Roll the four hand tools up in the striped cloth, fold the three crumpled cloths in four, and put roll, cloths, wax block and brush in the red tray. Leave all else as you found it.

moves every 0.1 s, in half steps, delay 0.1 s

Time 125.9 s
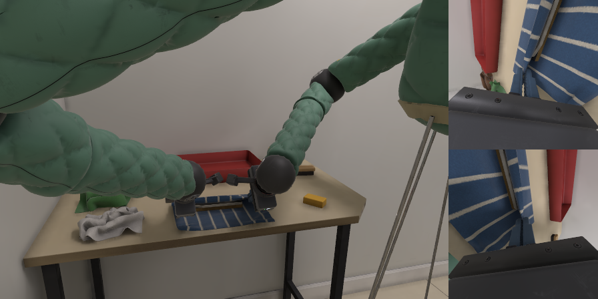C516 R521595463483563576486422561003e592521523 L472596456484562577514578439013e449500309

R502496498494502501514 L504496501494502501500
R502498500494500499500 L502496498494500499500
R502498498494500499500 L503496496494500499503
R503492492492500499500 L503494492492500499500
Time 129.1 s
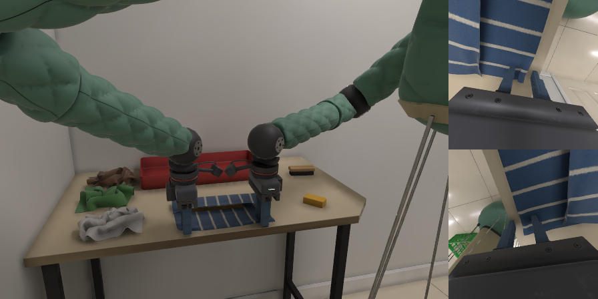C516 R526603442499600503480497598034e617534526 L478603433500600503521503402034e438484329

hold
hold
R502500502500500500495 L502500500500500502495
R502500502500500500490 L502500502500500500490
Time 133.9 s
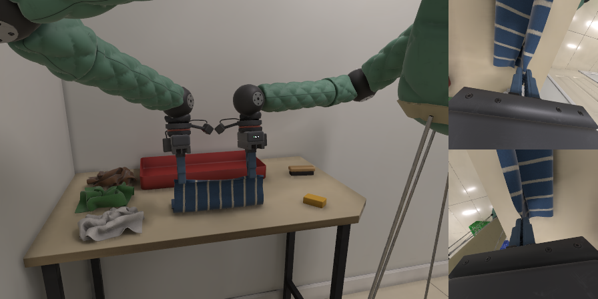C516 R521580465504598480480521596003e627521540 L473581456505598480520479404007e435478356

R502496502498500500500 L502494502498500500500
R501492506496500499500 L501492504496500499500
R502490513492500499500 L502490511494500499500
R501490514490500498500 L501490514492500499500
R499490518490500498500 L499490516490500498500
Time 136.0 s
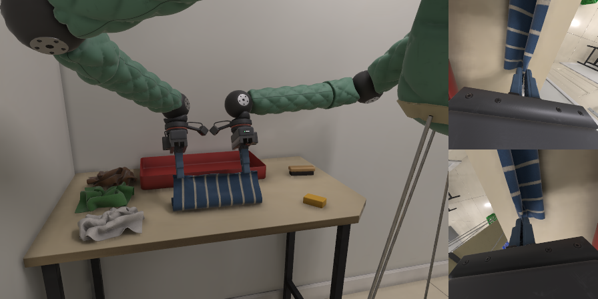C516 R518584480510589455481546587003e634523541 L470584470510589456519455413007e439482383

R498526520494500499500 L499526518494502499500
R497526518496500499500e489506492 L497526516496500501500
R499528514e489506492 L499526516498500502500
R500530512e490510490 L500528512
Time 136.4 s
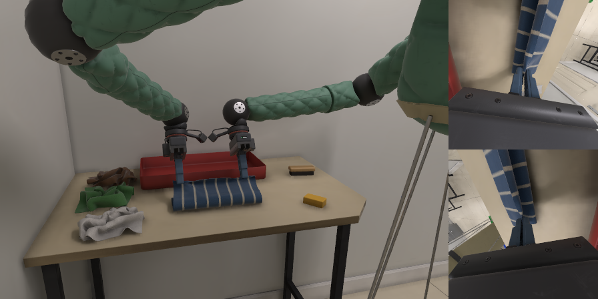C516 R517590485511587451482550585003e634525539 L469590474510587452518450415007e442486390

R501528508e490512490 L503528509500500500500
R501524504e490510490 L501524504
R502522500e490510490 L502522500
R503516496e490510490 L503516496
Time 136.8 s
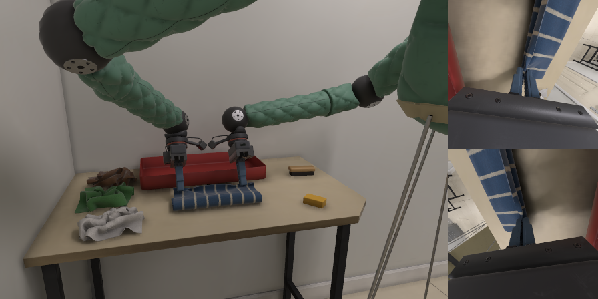C516 R517597486511587451482550585003e633527538 L468597476510587451518450415007e444490392

R503512494e491508492 L505512495
R505508493e491506492 L505508495
R505504495e491506494 L503504494
Re491504494
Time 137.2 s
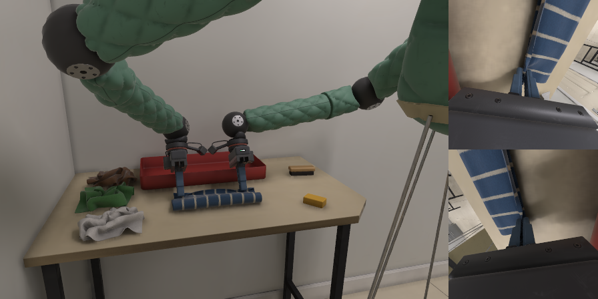C516 R517600485511587452482550585003e633528537 L469600475510587451518450415007e444491392

R502498500498500500500
hold
hold
hold
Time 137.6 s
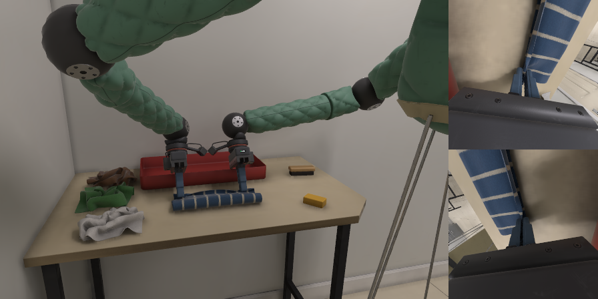C516 R517600485511586451482550585003e633528537 L469600475510587451518450415007e444491392

hold
R502482502504500501500 L502482502504500501500
R501466504508500503500 L501466504508500501500
R502456498513500504500 L502454498512500502500
R506450487518500503500 L506450487516500503500
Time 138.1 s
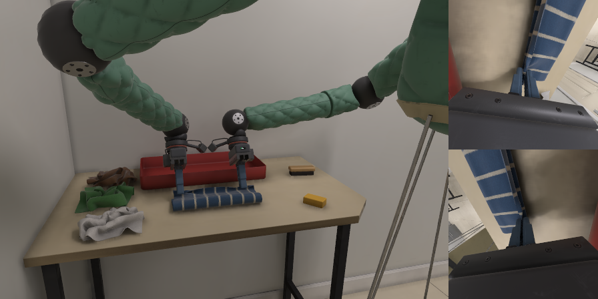C516 R517596486509589455481546587003e634525539 L469596475510589455518454413007e442488387

R509446475522500504500 L509446475521500506500e477468447
R508448465524500504500 L508446467525500507500e477470435
R510452457526500505500 L510452457526500505500e479474423
R513460452526500505500 L511460451526500505500
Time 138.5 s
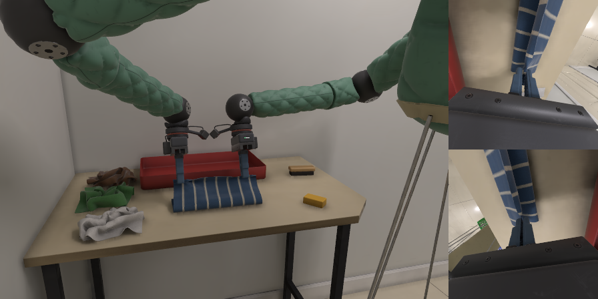C516 R518585480506595470480530593003e631520542 L470585470506595471520470407007e436480371

R514470446527500507500 L514470446528500505500
R515482442526500505500e460492495 L516480444526500505500
R515490440526500505500 L515490440526500505500
R515496440528500505500 L515498438526500505500
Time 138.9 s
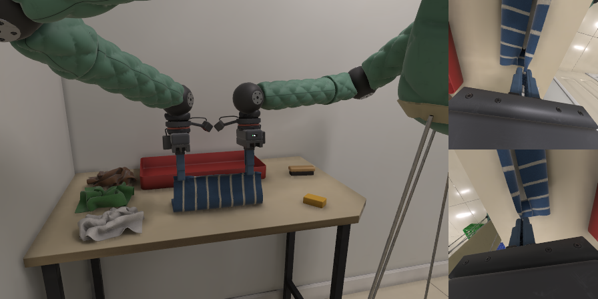C516 R521579467502600490480510597003e624518541 L472579457502600491521491403007e434477348

R515508442528500505500 L515508440525500507500
R514516444526498505500 L515516442525500507500
R516526446526498505500 L514526446528500505500
R515534448527500507500 L513534450528500505500
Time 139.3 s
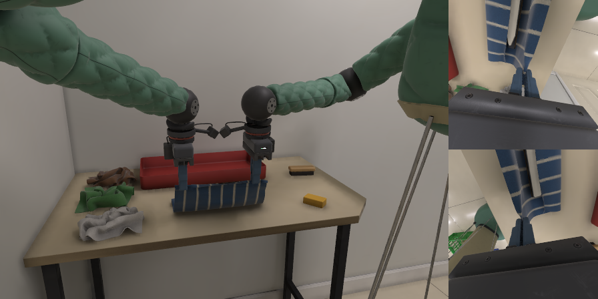C516 R523582455498599510479489597003e614522535 L475582444497599511520511403007e437478327

R512540453525500507500 L514540454526500505500e515508440
R511542461524500504500 L511542461522500504500
R510546469522500504500 L510546469520500504500
R508546477517500505500e469518468 L508546477518500503500
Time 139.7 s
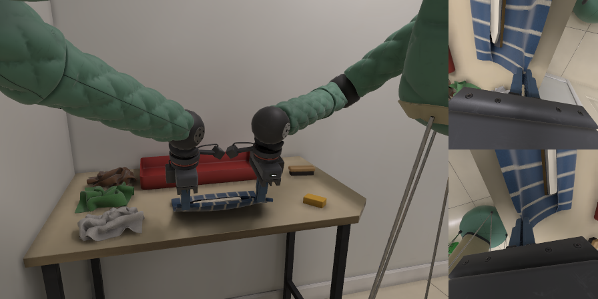C516 R526591445494595529480470593003e606527526 L477592435494596529520529406007e440480315

R505542485512500502500e480512478 L507540485513500504500
R503532492506500501521 L503532492508500503517
R505516497 L503516496
R504502499
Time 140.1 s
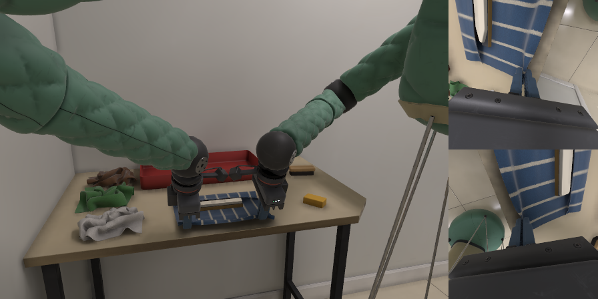C516 R526600442492593536481463591003e603529523 L478600432492593537519537409007e442483313

hold
hold
hold
hold
hold
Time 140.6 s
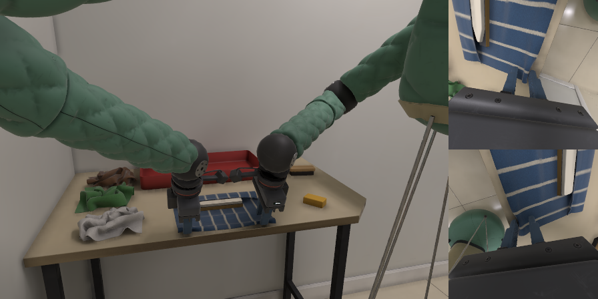C516 R526600442492593536480463591024e603530523 L478600432492593537519538409024e442483312

R502494498500500500503 L504494499498500500503
R505482495496500499500 L505482493494500499500
R506470491490500498505 L506470489490500498500
R504464489486500498500 L506462489488500498500
R504464491486500498500 L503464492486500498503
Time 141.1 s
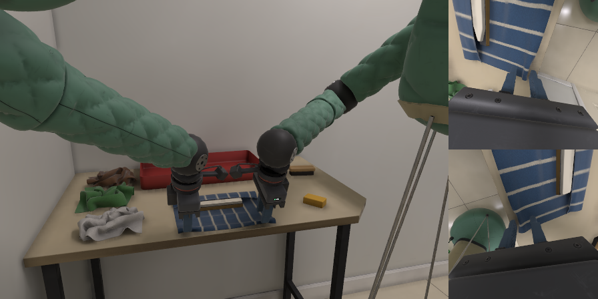C516 R526596441493595532480468593029e605529524 L478596430493595532519533407027e441480312

R502474502486500498500 L494476501486500498500
R497484516486500498505 L483486513486500498500
R493484529484500497500 L473488526482500497500
R491478539478500496500 L463484534478500496504
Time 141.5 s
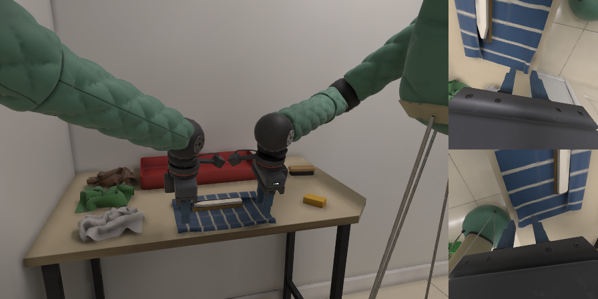C516 R526591442495598521479478595034e609528528 L475592432495598521520522404030e439478318

R490476543476500496500e533480532 L461482536476500496500
R490476543476500496500e529478530 L461482536476500496500
R484480546482500497500 L468488541482500497500
R476486555488500498503 L473492550486500498500e488500575
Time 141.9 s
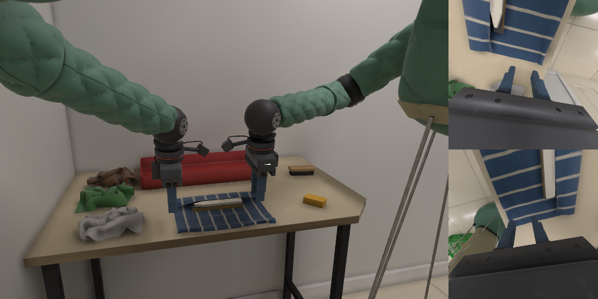C516 R523587452499600504479496598034e617523535 L466589440499600505520505402034e436477330

R466492563492500499500 L479498561
R461496570 L484502568
R456496575 L487504571
R456496573 L489504571
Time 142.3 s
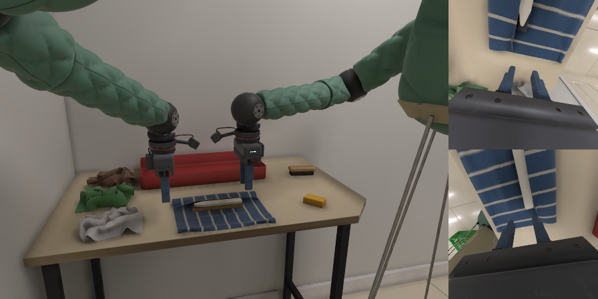C516 R514586466500600499479501598037e618519538 L461590454500600500520500402034e435479345

R467496557 L492502557
R479498539e487486504 L495500540
R488496520 L498498520
hold
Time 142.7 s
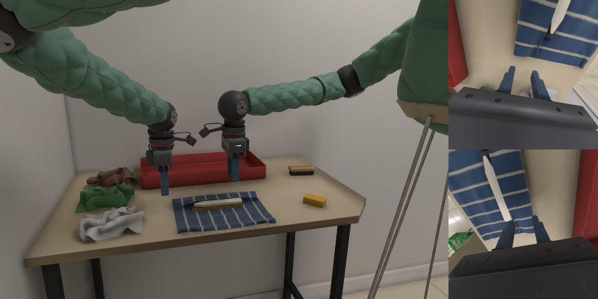C516 R507586478500600499479501598037e617516540 L459591465500600500520500402034e435481353

hold
hold
hold
hold
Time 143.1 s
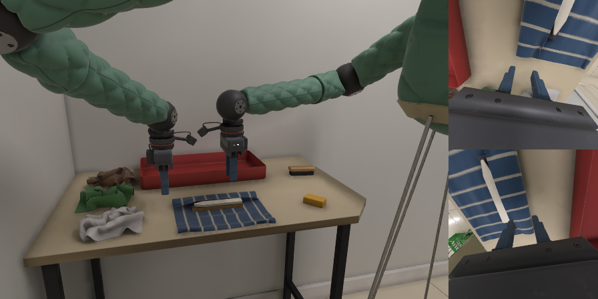C516 R507585478500600500479500598037e617516540 L459591465500600500520500402034e435481353

R514502492500500500491 L512498492500500500492
R523506484500500500482 L521498484500500500484
R535512474 L531498475e500500500
R543514467500500500483 L540498471500500500476
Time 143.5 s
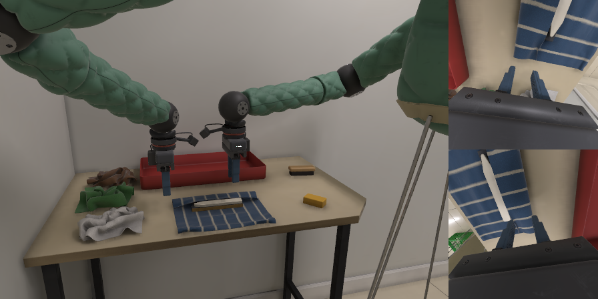C516 R510587476500600500479500598019e619518539 L462591463500600500521500402024e435481351

R547514464 L542500469
R547516466 L543504467
R535518474 L533508473
R526522480 L524512482
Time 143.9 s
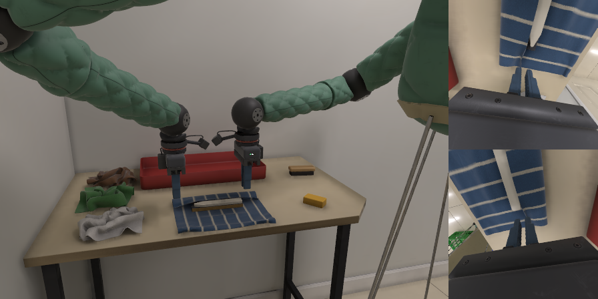C516 R520591468500600500479500598010e624522539 L470592456500600500521500402009e436482348

R514524488 L514518492
R505524497 L507522497
R502524500 L502524498
R502524500e495504495 L502522500
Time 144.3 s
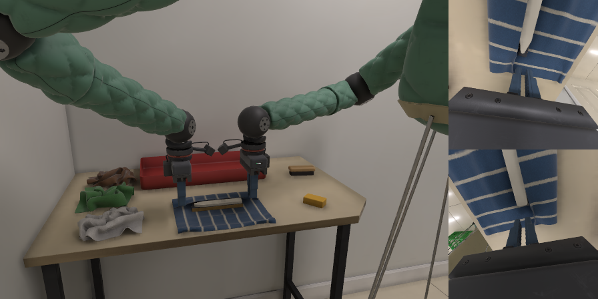C516 R522597466500600499479501598010e625525537 L472597454500600500520500402009e436484348

R501520504 L501518506
R500512510 L500512510
R501504516 L499504516
R498498520 L498498522
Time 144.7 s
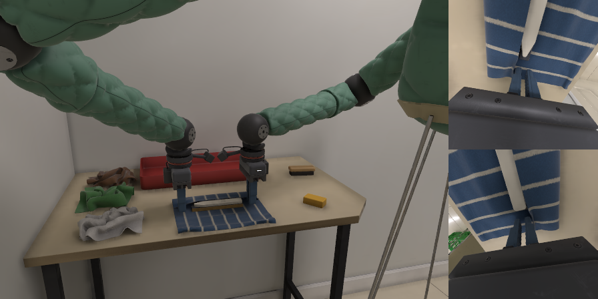C516 R522601468500600499479501598010e625525537 L472601456500600500520500402009e437486351

R498498524 L498496524
R498498524 L498496522
R498494524 L498494522e500500533
R498492524 L498492524
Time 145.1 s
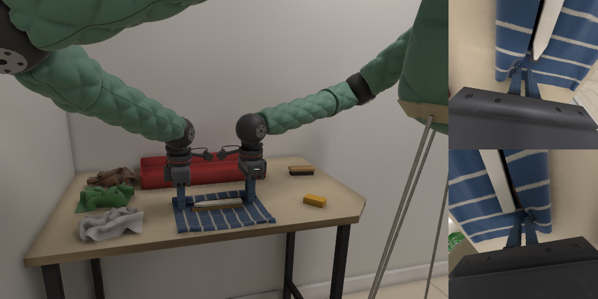C516 R520601473500600499479501598010e627523538 L471601461500600500521500402009e437487356

R498490524 L498490524
R498486524 L498486524
R498486522 L498486522
R496486524 L498486524
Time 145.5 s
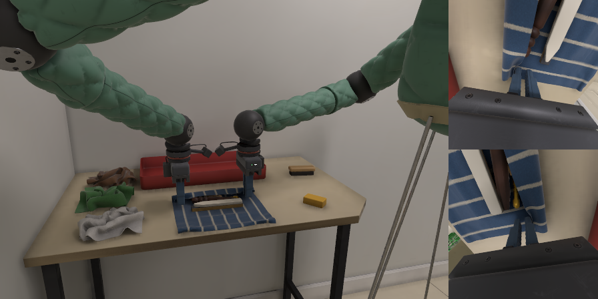C516 R519599479500600499479501598010e628521540 L470599467500600500520500402009e437486359

R495488526 L497488526
R497490526 L497488526
R499490526 L495488526
R497488528 L495488528
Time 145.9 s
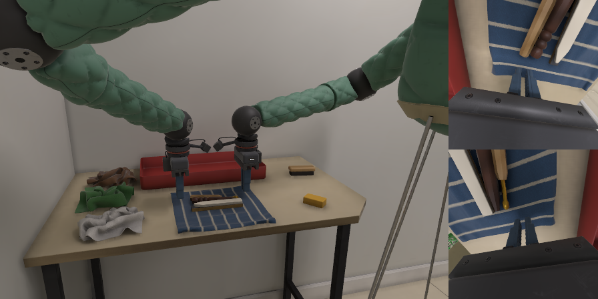C516 R518597484500600499479501598010e629519542 L469597472500600500520500402009e437486364

R497490530e495484507 L497488530
R497490528 L495488528
R504484523 L488484520
R513480517 L480478511
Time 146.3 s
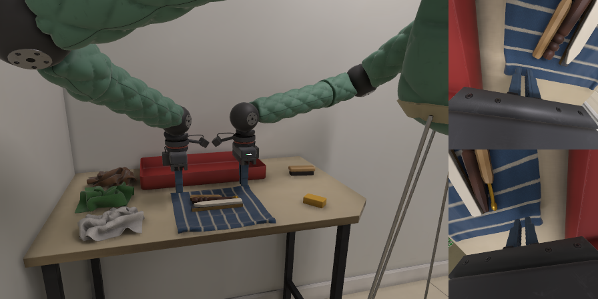C516 R517595491500600499479501598010e630516544 L466596479500600500520500402009e437486368

R524472512 L471472501
R531468508 L465470494
R530472505 L467472492
R522478504 L477478494
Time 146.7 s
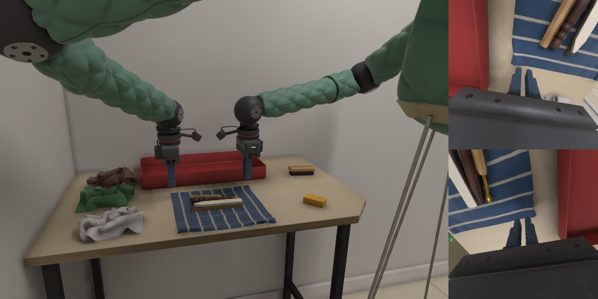C516 R521591493500600499479501598010e634514546 L461591479500600500520500402009e437483366

R512488502 L491488496
L498494500
hold
hold
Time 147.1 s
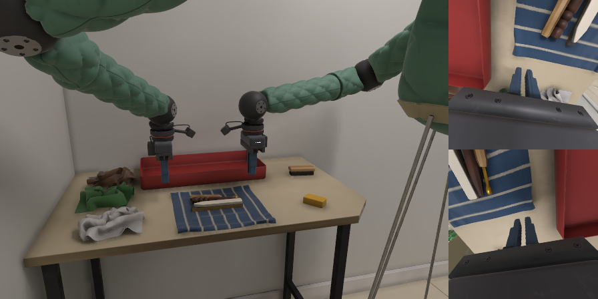C516 R524588494500600499479501598010e636513547 L457588478500600500520500402009e436482364

R507498495500502500511 L516496493500500500504e501500514
R512498488502504500522 L529496483500500500508
R515498482502506502500 L543498475
R518500477500506502510 L555500467500500500504
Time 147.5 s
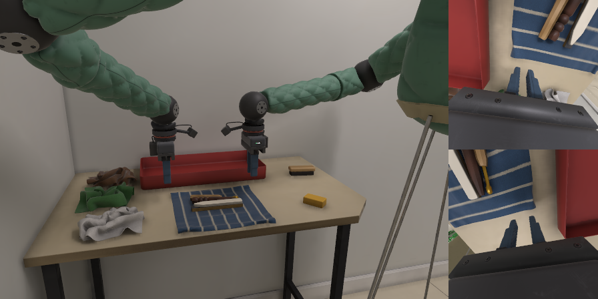C516 R525588492500600500481500598032e637514547 L461588476500600500520500402017e436481362

R521500475500506500500 L559500464
R520502477500506500510 L559500466500500500504
R520502477500508500500 L557500468
R520500477500508500500 L559500466498500500503e502506502
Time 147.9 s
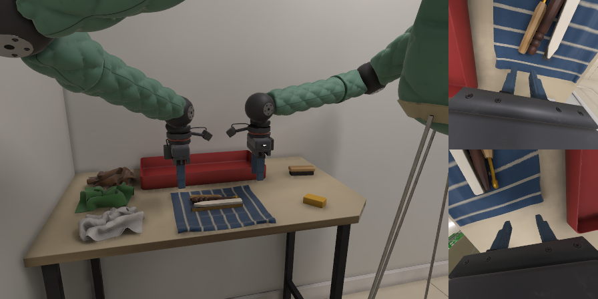C516 R529589487499600500486500599052e639516546 L473589469500600501520501402025e436483358

R515498482 L559500466
R510500488500502500500 L556500469
R508500491 L551510475
L542516483
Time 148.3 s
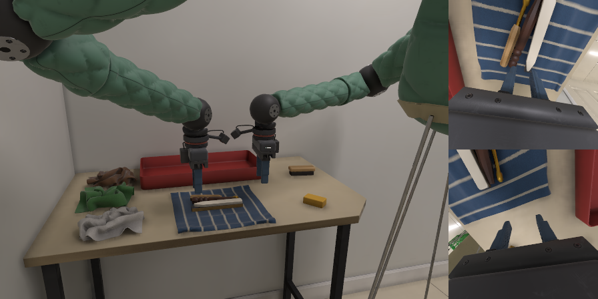C516 R532589483500600500489500599052e640518545 L485590462500600500521500402028e436485357

L530518493
L518518499
L510510502
hold
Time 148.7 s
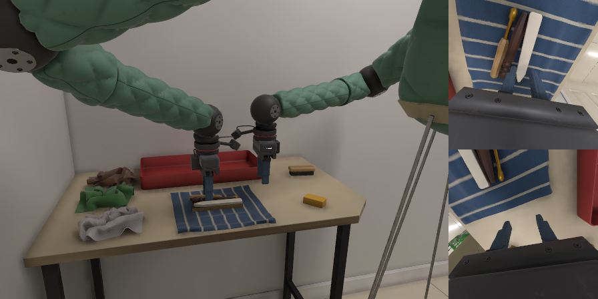C516 R532589483500600500489500599052e640518545 L491594460500600500521500402028e437488358

hold
hold
L502506500
L502518500
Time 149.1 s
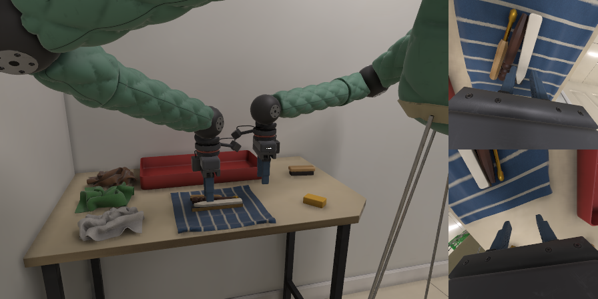C516 R532589483500600500489500599052e640518545 L491595460500600500521500402028e437488359

L502522500
L502518500500502502500
L502510498
hold
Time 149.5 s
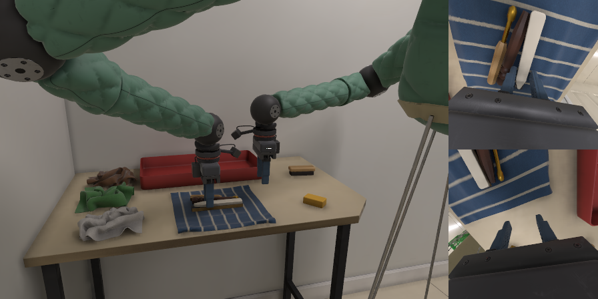C516 R532589483500600500489500599052e640518545 L491599461500600500520500402028e438490360

hold
L502496500502500500471
hold
L502498498500500500500
